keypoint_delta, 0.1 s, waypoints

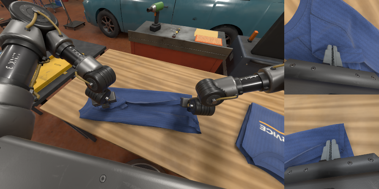R 268 535 374, 10 74 66, 99 0 -14, 3. L -201 524 355, -12 91 39, 96 0 29, 3. Base. Head 12 52. Camera 561, 0 78 62, 100 0 0

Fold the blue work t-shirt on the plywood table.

R501478511505499500496499501 L498455523506501498514501505 B499500500 E500500
